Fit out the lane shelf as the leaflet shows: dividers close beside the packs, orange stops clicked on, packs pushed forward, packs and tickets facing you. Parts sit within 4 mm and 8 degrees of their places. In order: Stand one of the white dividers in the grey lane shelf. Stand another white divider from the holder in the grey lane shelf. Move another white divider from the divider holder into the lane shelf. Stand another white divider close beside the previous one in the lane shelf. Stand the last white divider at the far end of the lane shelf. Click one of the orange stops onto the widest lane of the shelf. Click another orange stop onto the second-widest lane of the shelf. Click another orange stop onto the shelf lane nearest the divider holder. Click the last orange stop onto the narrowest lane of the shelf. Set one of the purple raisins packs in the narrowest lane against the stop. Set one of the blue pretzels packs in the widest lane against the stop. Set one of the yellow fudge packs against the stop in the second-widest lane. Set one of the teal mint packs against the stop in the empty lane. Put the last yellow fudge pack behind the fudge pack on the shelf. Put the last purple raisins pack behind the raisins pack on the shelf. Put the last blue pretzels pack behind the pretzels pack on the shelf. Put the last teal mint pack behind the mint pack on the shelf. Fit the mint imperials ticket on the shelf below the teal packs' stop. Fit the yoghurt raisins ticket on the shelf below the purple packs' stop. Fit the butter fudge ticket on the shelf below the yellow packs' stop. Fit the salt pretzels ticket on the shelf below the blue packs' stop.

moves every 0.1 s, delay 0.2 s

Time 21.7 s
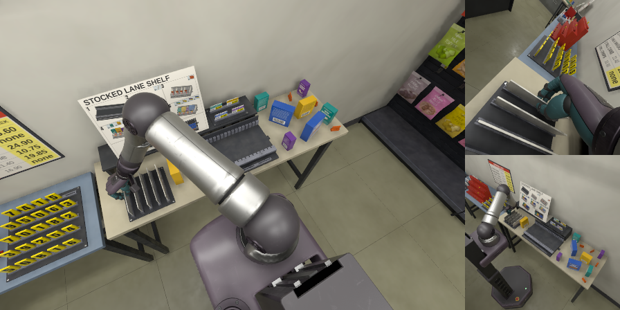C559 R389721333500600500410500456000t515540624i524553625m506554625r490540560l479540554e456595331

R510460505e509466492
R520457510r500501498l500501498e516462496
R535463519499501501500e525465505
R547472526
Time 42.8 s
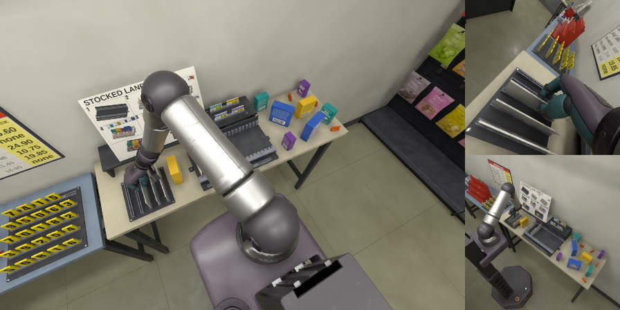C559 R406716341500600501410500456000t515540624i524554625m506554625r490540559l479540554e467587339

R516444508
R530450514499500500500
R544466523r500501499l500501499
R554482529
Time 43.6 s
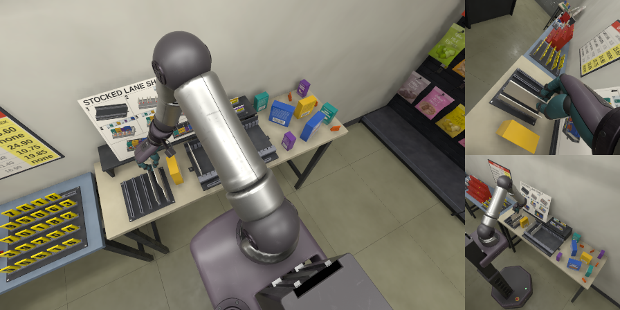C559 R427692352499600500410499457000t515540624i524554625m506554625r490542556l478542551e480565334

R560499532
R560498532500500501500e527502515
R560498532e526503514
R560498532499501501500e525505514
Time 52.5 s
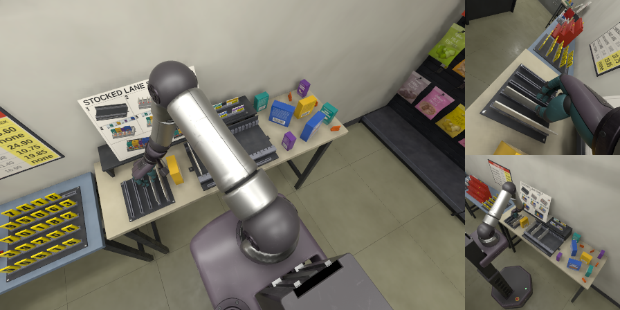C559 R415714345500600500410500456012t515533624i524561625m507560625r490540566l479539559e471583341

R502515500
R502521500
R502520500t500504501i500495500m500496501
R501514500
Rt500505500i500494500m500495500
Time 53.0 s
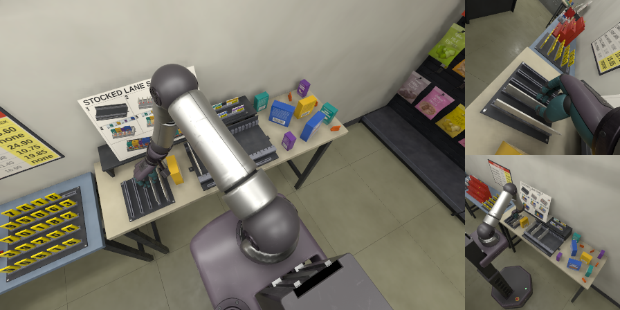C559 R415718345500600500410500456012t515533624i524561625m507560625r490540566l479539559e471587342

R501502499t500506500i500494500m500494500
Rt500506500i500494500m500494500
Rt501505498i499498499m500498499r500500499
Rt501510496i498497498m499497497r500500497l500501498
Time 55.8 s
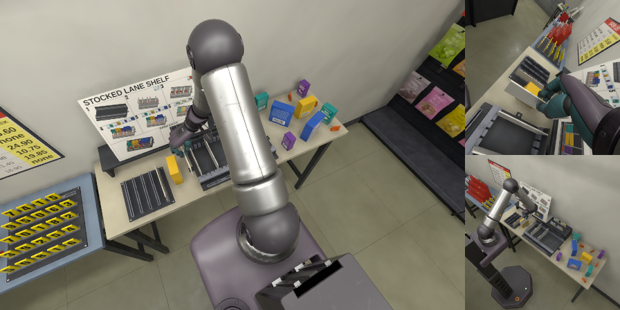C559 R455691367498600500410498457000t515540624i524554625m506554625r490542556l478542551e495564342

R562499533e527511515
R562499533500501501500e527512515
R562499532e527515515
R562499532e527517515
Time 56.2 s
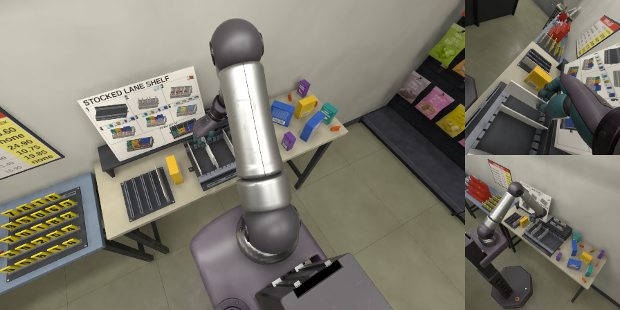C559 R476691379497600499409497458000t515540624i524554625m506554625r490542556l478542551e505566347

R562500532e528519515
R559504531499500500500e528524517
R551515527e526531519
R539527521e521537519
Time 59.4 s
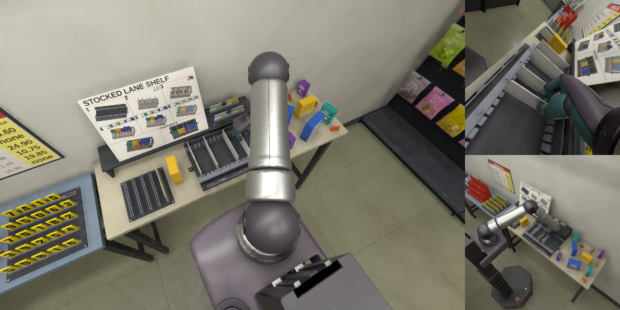C559 R512713400497600504410499457000t515540624i524553625m506554625r490542556l478542551e524592362

R500506498
R500502499
hold
hold
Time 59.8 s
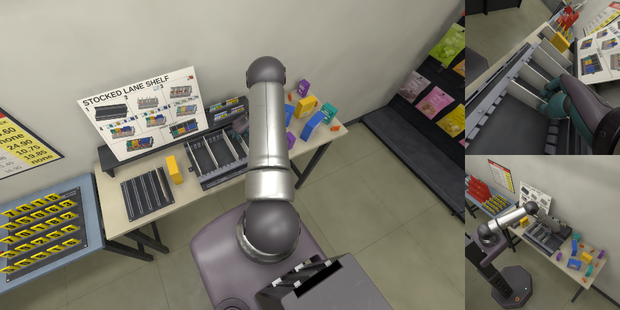C559 R512716400498600502410499457000t515540624i524553625m506554625r490542556l478542551e523596363

Rt501510497i499496499m500495498r500501500
R500500499t500503499i500499499m500498499
R500499499t500499500i500501500m500501500r500499500
Rt500497500i500503500m500503500r500499500
Rt500495500i500505500m500505500
Rt500494500i500506500m500507500r500498503l501498502
Ri500504500m500504500r500499506l500499503
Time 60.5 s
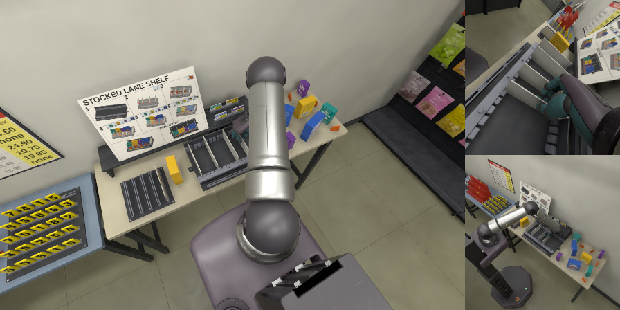C559 R512716401498600502410499457002t514538625i524555625m506555625r490542556l478542551e523596363

Rr500499506l501498505
Rl500499503
R500497498t501500500r500500502l500500502
R499489498r500500502l500500502
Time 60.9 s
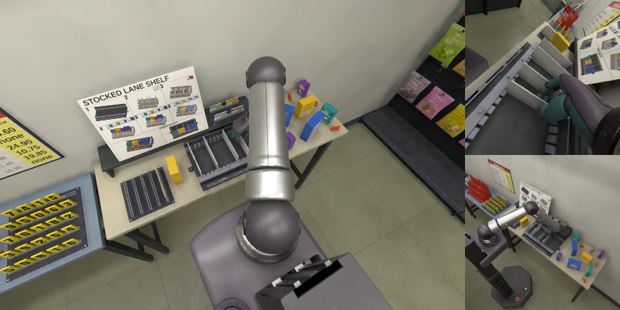C559 R512716400498600502410499457013t514533625i524560625m506561625r490540561l478540554e523596363

R498478498r500500502
R494464496r500500502
R490453493r500500502l500500502
R485444491e486455482
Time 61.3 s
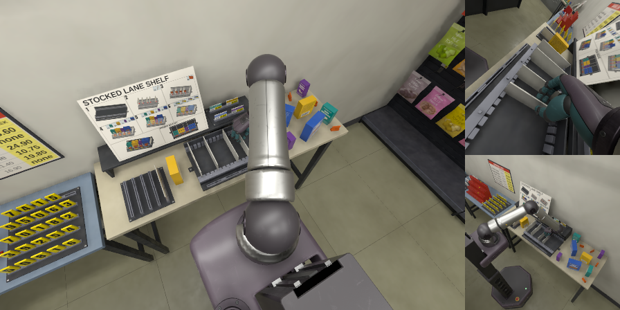C559 R512713400498600502410499457013t515532624i524560625m506561625r490540564l478540557e522593362

R481439490e484453478
R479437489l501499501e483453475
R479437488e486455472
R480437488e488457470
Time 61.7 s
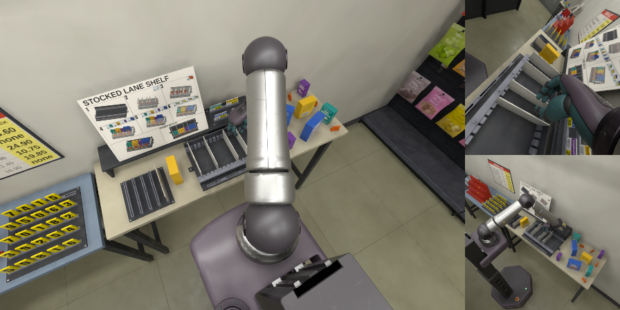C559 R508696398498600502410499457013t515532624i524560625m506561625r490540566l478540559e519578356

R480438489e489461469
R481441489
R483446490
R486457492
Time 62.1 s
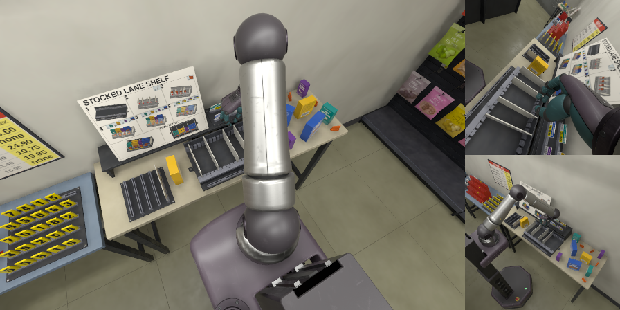C559 R500674395498600502410499457013t515533624i524560625m506561625r490540566l479539560e514562346

R490469494
R494483496
R498492498
hold
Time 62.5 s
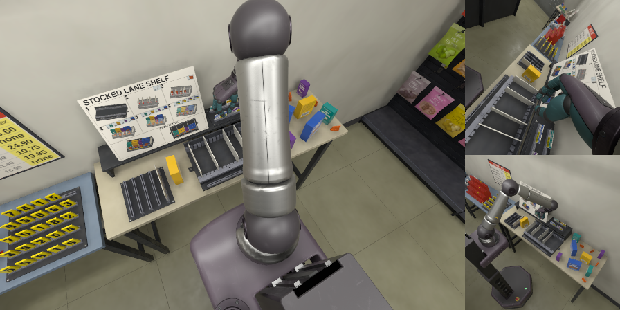C559 R495658392498600502410499457013t515533624i524560625m506561625r490540566l479539560e513553337

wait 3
R501500499
R502500499
hold
hold
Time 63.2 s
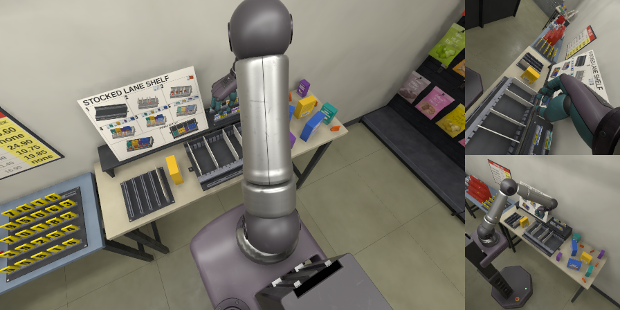C559 R494656392498600502410499457013t515533624i524560625m506561625r490540566l479539560e513552336

hold
hold
B500498501
B499490502
B499479504
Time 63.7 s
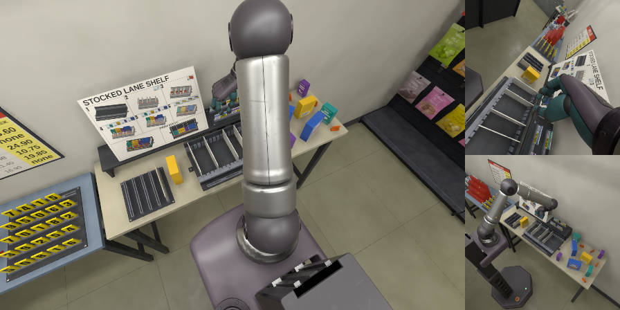C559 R495656392498600502410499457013t515533624i524560625m506561625r490540566l479539560e513552336

B498468507
B498458509
B497449511
B497442513
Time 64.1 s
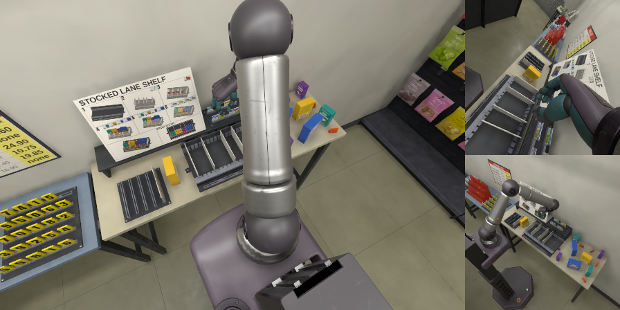C559 R495656392498600502410499457013t515533624i524560625m506561625r490540566l479539560e514552337

B496437514
B496433515
B497431515
B497431515
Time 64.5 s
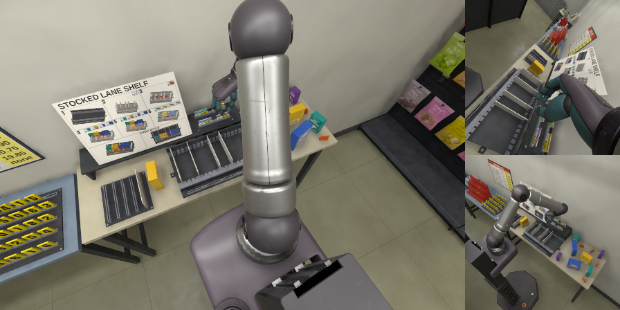C559 R495656392498600502410499457013t515533624i524560625m506561625r490540566l479539560e513552336

B497432514
B496435514
B497441513
B497448512
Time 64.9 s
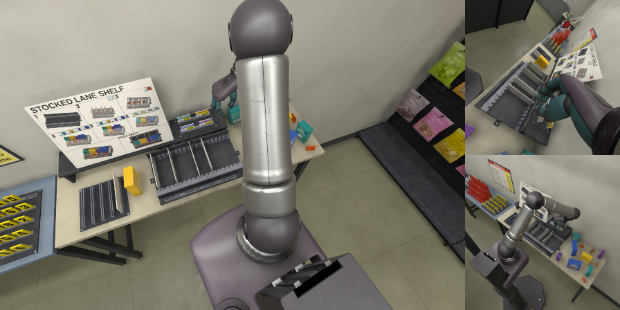C559 R495656392498600502410499457013t515533624i524560625m506561625r490540566l479539560e512552336

B498456510
B498465508
B498476505
B499487503
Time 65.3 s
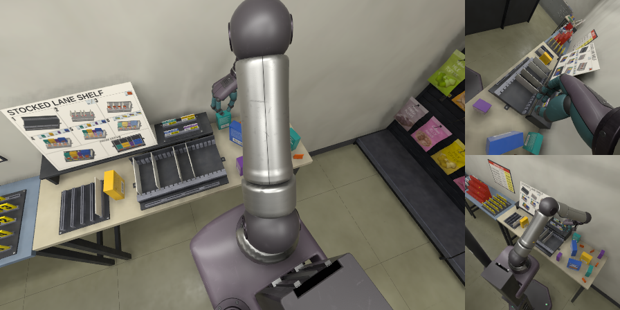C559 R494656392498600502410499457013t515533624i524560625m506561625r490540566l479539560e512552336

hold
hold
hold
hold
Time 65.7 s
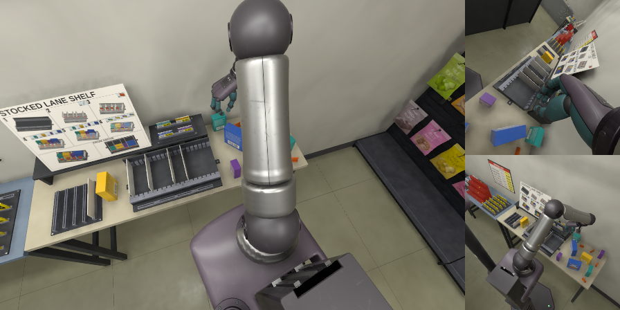C559 R494656391498600502410499457013t515533624i524560625m506561625r490540566l479539560e512552336

hold
hold
hold
hold
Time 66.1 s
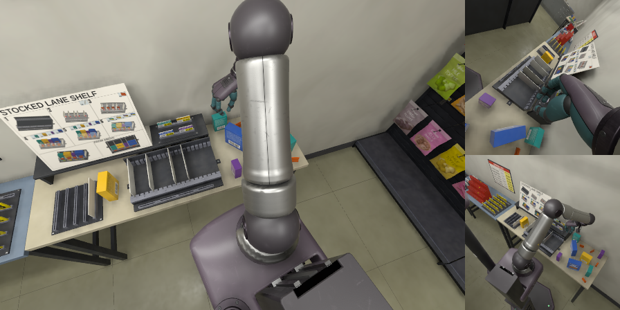C559 R495656392498600502410499457013t515533624i524560625m506561625r490540566l479539560e513552336

R500501499
R501504499e500505501
R501510499e500511500
R501517499e500519500
R500523499e500524500
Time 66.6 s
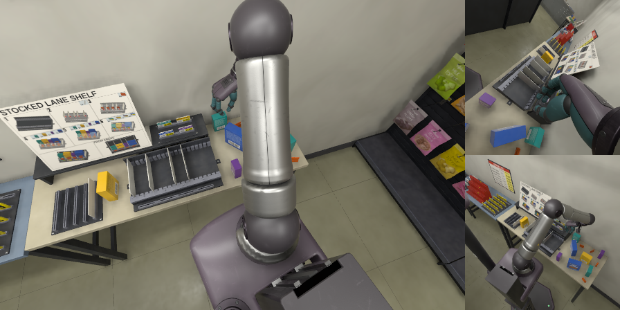C559 R495656392498600502410499457013t515533624i524560625m506561625r490540566l479539560e513552336

R500528499e500528502
R500532499e500529503
R501530499e500528502
R501527499e500527501
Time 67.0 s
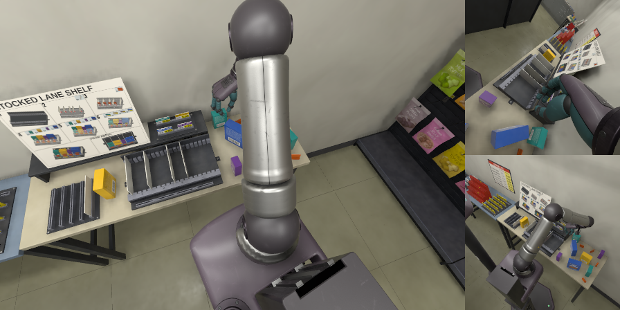C559 R495657392498600502410499457013t515533624i524560625m506561625r490540566l479539560e513553336

R501525499e500526500
R501525499e500526500
R500525499e499526500
R500525499e499526500
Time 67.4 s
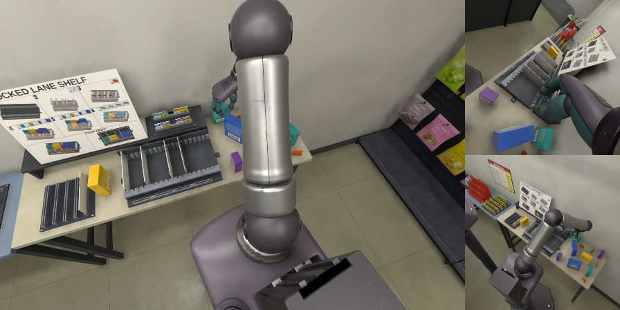C559 R495658392498600502410499457013t515533624i524560625m506561625r490540566l479539560e513553337

R500524499e499526500
R501525499e500526500
R501525499e500526500
R500525499e500526500
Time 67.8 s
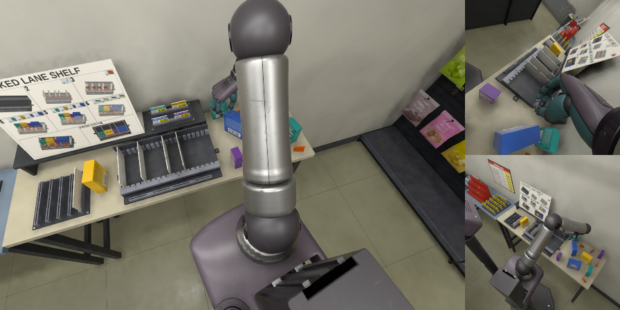C559 R495658392498600502410499457013t515533624i524560625m506561625r490540566l479539560e513553337

R500525499e500526500
R500525499e500526500
R501525499e500526501
R501524499e500526500
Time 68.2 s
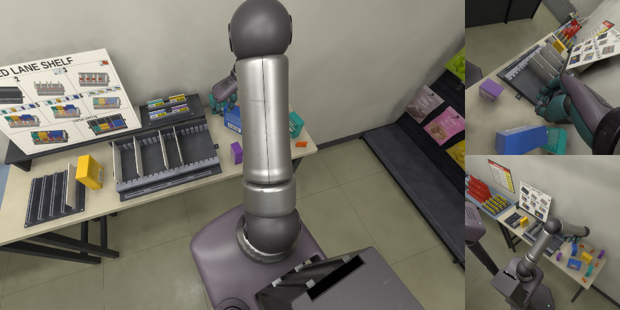C559 R495658392498600502410499457013t515533624i524560625m506561625r490540566l479539560e513553337

R501525499e500527500
R500525499e500527499
R500521499e500526498
R500515499e500520498
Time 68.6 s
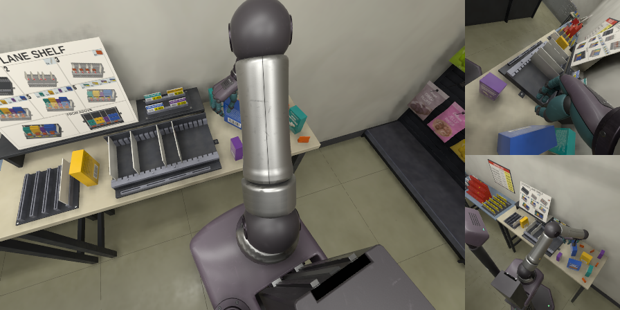C559 R495658392498600502410499457013t515533624i524560625m506561625r490540566l479539560e513553337

R500508499e499512499
hold
hold
hold
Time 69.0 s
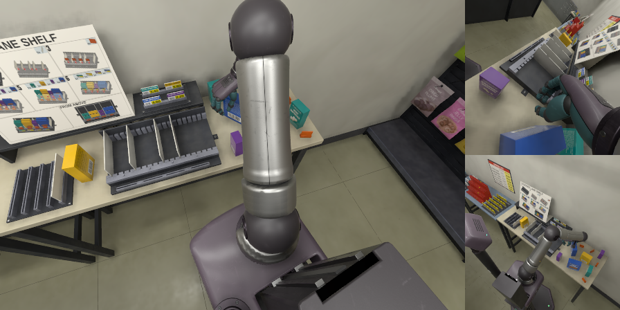C559 R495656392498600502410499457013t515533624i524560625m506561625r490540566l479539560e513552336

R498491498
R493483496
R479480490
R463485483500501500500
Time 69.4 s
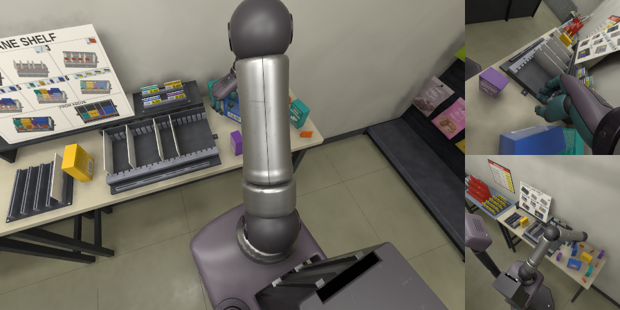C559 R494655391498600502410499457013t515533624i524560625m506561625r490540566l479539560e513552336

R449492477
R442497474500502500500
R439499473500502500500
R439500473e479494484
